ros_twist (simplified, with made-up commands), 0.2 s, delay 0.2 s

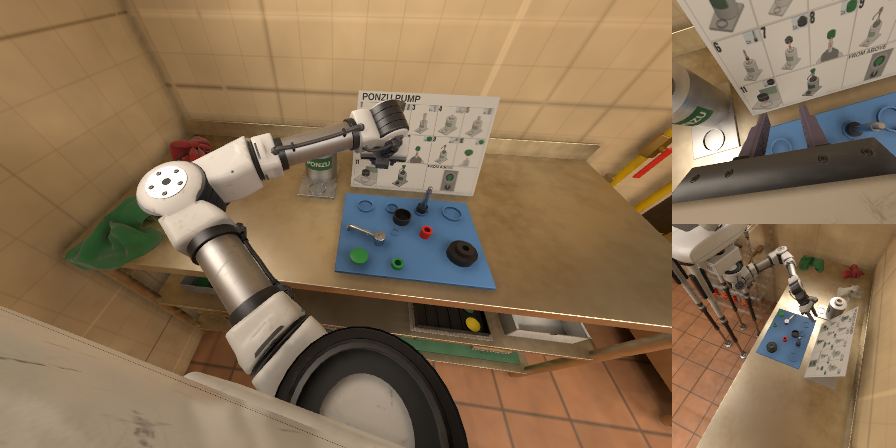R 807 45 1041, 64 1 -77, 7 -100 5, 41. Base. Head 16 50. Camera 244 21 1411, 62 18 -76, 28 -96 0

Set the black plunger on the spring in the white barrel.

twist: {linear: {x: -0.094, y: -0.242, z: -0.037}, angular: {x: 0.04, y: -0.39, z: -0.40}}
gripper: {position: 0.041}
cmd_vel: {linear: {x: 0.000, y: 0.000}, angular: {z: 0.00}}
head: {pan: 0.00, tilt: 0.00}
